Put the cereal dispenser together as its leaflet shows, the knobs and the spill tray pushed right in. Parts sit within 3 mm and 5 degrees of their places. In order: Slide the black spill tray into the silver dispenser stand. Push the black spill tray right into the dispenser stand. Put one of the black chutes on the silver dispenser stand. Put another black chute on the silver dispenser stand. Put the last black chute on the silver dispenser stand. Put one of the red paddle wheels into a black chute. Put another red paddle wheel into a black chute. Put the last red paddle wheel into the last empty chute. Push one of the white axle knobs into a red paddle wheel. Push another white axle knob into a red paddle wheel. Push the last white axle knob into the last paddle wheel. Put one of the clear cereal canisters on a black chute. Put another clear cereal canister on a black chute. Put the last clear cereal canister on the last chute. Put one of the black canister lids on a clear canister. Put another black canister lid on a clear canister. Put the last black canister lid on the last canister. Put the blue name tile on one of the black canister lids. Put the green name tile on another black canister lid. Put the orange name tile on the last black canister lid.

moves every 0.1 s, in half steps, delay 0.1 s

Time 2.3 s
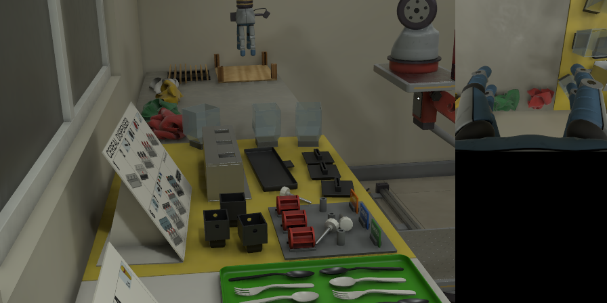C518 R515584794501600500506500400126t518426647i518574647m482574647r482426647e589467769

hold
B500502500
B500509500
B500518500
B500528500
B500537500
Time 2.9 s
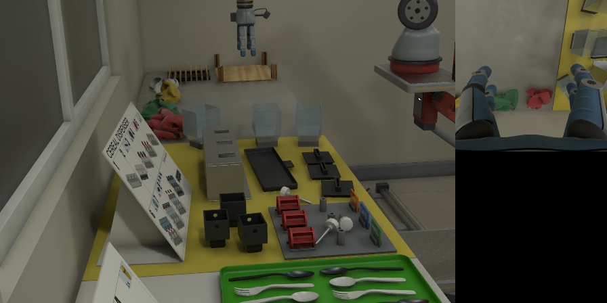C518 R515584791501600500506500400126t518426647i518574647m482574647r482426647e589467766

B500545500
B499552501
B499559501
B500565500
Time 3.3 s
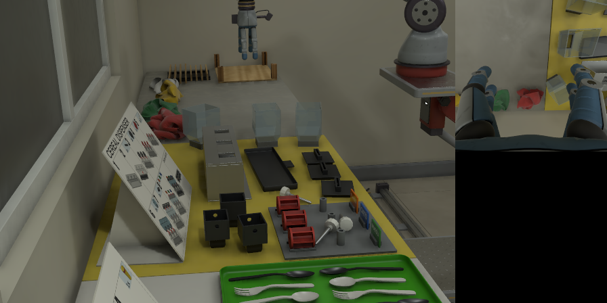C518 R516584774501600500506500400126t518426647i518574647m482574647r482426647e590467749

B500569500
B500572500
B500574501
B500575500
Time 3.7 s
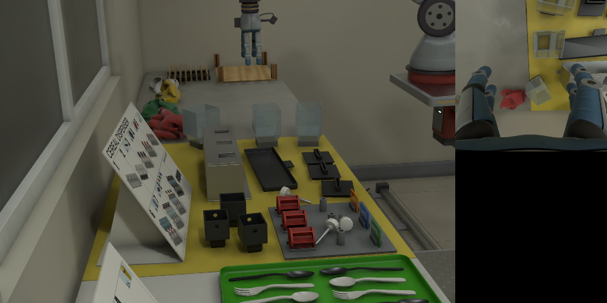C518 R518584746501600500506500400126t518426647i518574647m482574647r482426647e592467722

B500575500
B500574500
B499571501
B500567501
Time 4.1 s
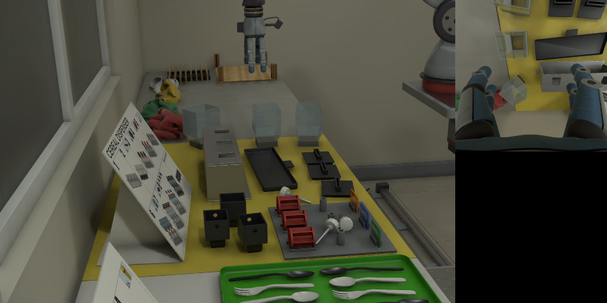C518 R520584716501600500506500400126t518426647i518574647m482574647r482426647e594467691

B500562501
B500556500
B500549500
B500541500
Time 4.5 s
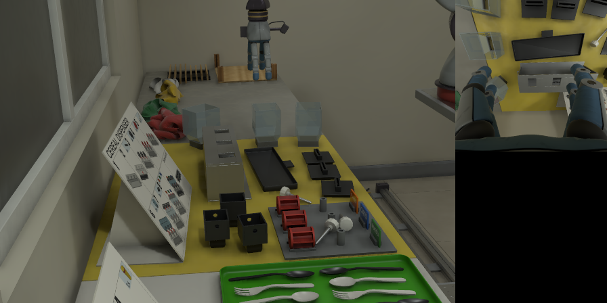C518 R522584692501600500506500400126t518426647i518574647m482574647r482426647e596467665

B500532500
B500523500
B500514500
hold
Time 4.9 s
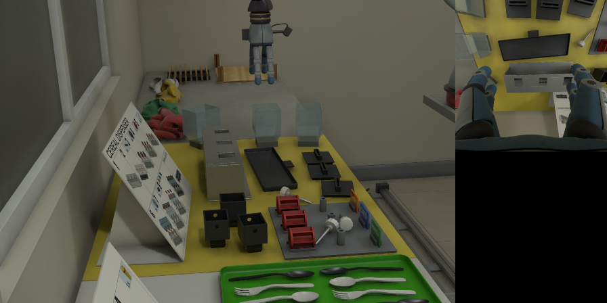C518 R523584676501600500506500400126t518426647i518574647m482574647r482426647e596467652

hold
hold
hold
hold
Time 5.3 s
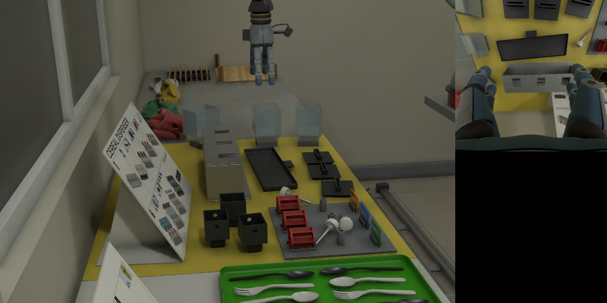C518 R523584675501600500506500400126t518426647i518574647m482574647r482426647e597467650

R506518500500514500500t500502500i500498500m500498500r500502500
R514540500500532500500t500506500i500494500m500494500r500506500
R523566502500554500500t500509500i500491500m500491500r500509500
R530582501500568500500t500510500i500490500m500490500r500510500
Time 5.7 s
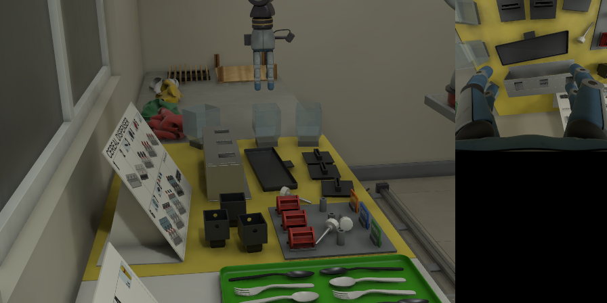C518 R524587674501600500496500400126t518429647i518571647m482571647r482429647e596468651

R534598502500578500500t500509500i500490500m500490500r500510500
R537604502500584500500t500507500i500490500m500490500r500510500
R538606503500588500500t500506500i500489500m500489500r500511500
R537606502501588501500t500505500i500489500m500489500r500511500
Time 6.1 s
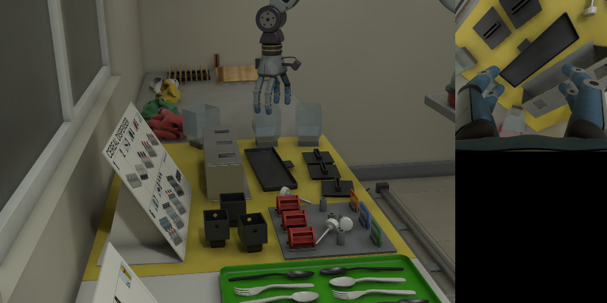C518 R532608675501600500441500420099t518442647i518557647m482557647r482443647e591474654

R537606502501586501500t500506500i500489500m500489500r500511500
R537606502499584501500t500507500i500489500m500489500r500511500
R533598501499572501500t500508500i500489500m500489500r500511500
R524588501501556501500t500508500i500489500m500489500r500511500
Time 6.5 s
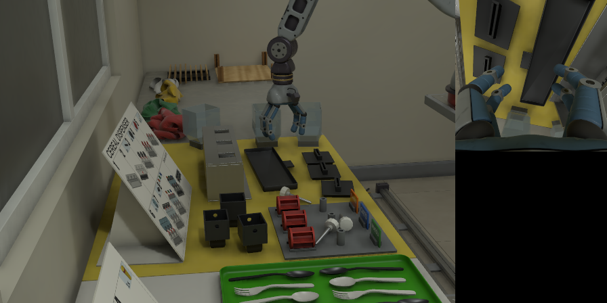C518 R539630675500600499406500467078t518449647i518544647m482544647r482456647e583483658

R514568500501532501500t500509500i500488500m500488500r500512500
R506546500500514500500t500509500i500494500m500494500r500506500
R500522500t500509500i500495500m500495500r500505500
Rt500509500i500496500m500496500r500504500
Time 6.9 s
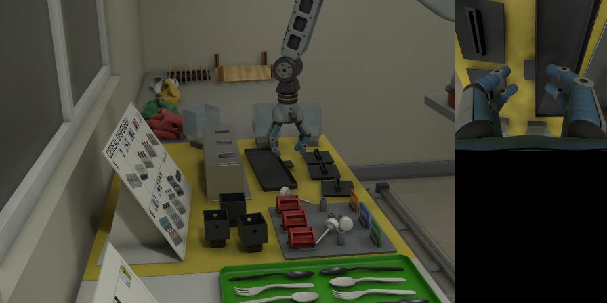C518 R542642675500600500401500486058t518459647i518533647m482533647r482467647e578493661

Rt500505500
Rt500506500
Rt500503499i500496499m500496499r500504499
R501512501i500499500m500499500r500501500
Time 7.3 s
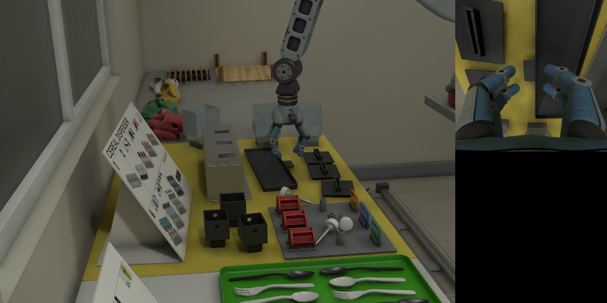C518 R542643675500600500401500486045t518468647i518529647m482529647r482471647e577494661

R502534504500502500500t500502499i500498499m500498499r500502499
R503548506t500502500i500501500m500501500r500499500
R502548504
R500532500
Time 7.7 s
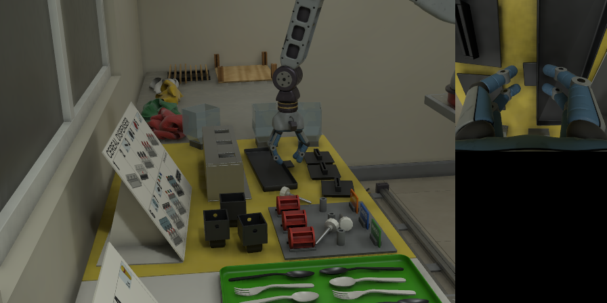C518 R542649676500600500401500487041t518471646i518528646m482528646r482472646e575498662

R499516499
R500504500
hold
hold
Rt500501500i500498500m500498500r500502500
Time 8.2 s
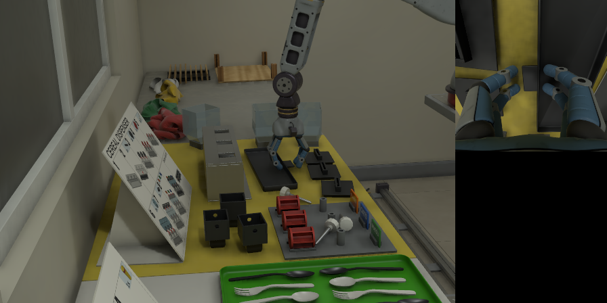C518 R542653676500600500401500487041t518471646i518529647m482528647r482472647e573502663

Rt500504500i500495500m500495500r500505500
hold
Rt500504500i500495500m500495500r500505500
Rt500504500i500495500m500495500r500505500
Rt500504500i500495500m500495500r500505500
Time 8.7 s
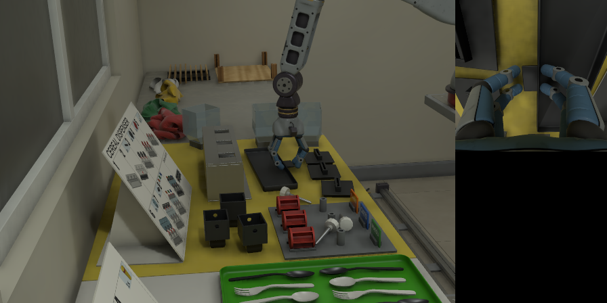C518 R542653676500600500401500487031t518476646i518523647m482523647r482477647e573502663

Rt500504500i500495500m500495500r500505500
Rt500504500i500495500m500499500r500501500
Rt500504499i500494498m500493498r500507498
Rt500512495i500481492m500480492r500520492
Rt500521491i500470485m500469485r500532485
Rt500523490i500467483m500467483r500534483
R499498499t500522490r500533483
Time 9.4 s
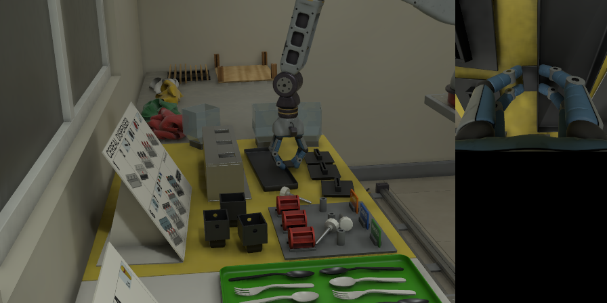C518 R542653676500600500401500487022t518481646i518519646m482519646r482481646e573502663

R497488492
R492480482500502500500
R486482468500506500500r500532484
R483492457500508500500
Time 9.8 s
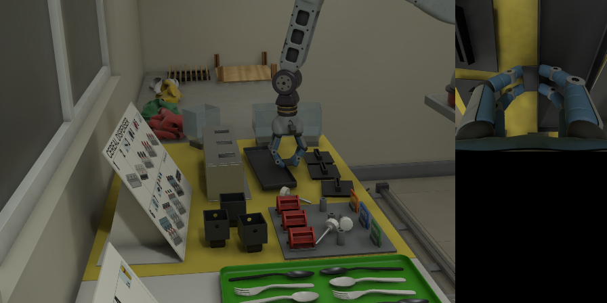C518 R541651674500600500401500488022t518481646i518519646m482519646r482481646e574500662

R485496458500508500500
R488498469499506501500
R493498485
hold
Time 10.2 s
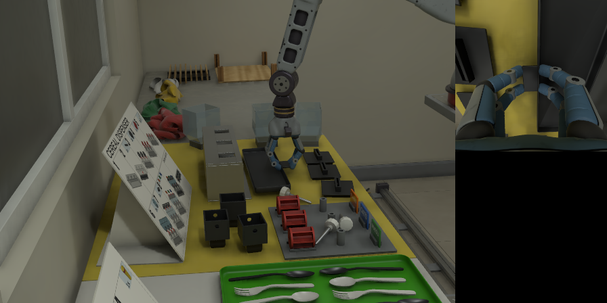C518 R538650666500600500400500493022t518481646i518519646m482519646r482481646e572499656

hold
hold
R482500496
R462502494501502501500
R448502494
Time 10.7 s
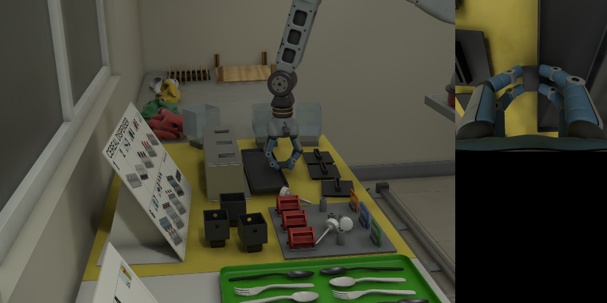C518 R537650666500600500400500493022t518481646i518519646m482519646r482481646e572500655

R448502494
R446502496
R449502496
R460506498
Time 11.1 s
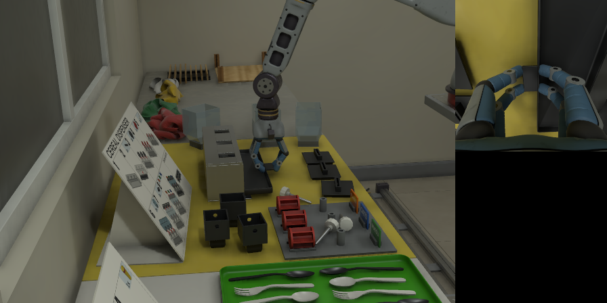C518 R525650665500600500400500494022t518481646i518519646m482519646r482481646e569504653

R472508498
R487506499
R496502499
hold
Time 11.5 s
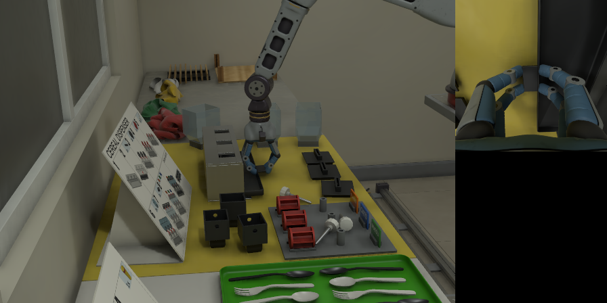C518 R520652664500600500400500494022t518481646i518519646m482519646r482481646e567508652

hold
R500500500500500500500t500511496i500483494m500482494r500517494
Rt500499500i500499500m500499500r500501500
Ri500501500m500501500r500499500
hold
Rt500500499
Rt500499500i500500499m500500499r500500499
Rt500495500i500505500m500505500r500495500
Rt500494501i500507500m500507500r500493500
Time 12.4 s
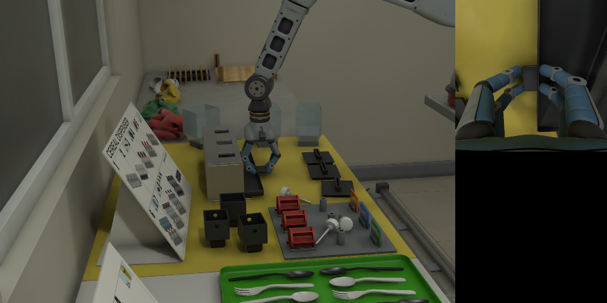C518 R520652664500600500400500494027t518478646i518521646m482521646r482479646e567508652

Ri500506500m500506500
Rt500498500i500503500m500502500r500497500
R507490501
R516472501500498500500
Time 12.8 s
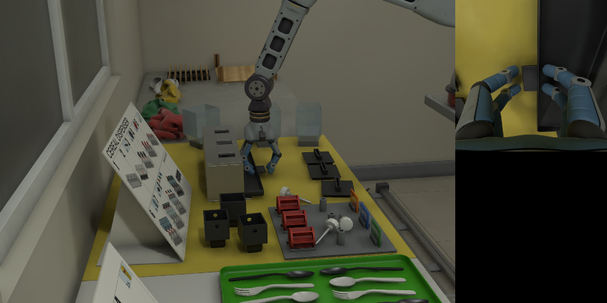C518 R520652664500600500400500494038t518473646i518527646m482527646r482473646e567508652

R523464499500480500500
R522476494500450500500
R522494491501426499500
R520500488501416499500
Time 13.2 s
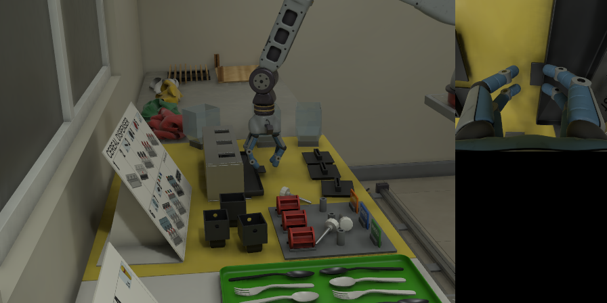C518 R524646664499600500402499479038t518473646i518527646m482527646r482473646e570502652

R521502487501412499500
R520500488500412500500
R520502488500412500500
R520500488500412500500
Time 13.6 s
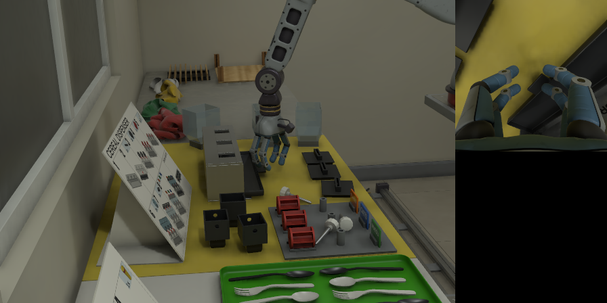C518 R528646661500600500431500427038t518473646i518527646m482527646r482473646e571500651

R520500488501412499500
R520500488501414499500
R511512488501430499500
R496530493500456500500
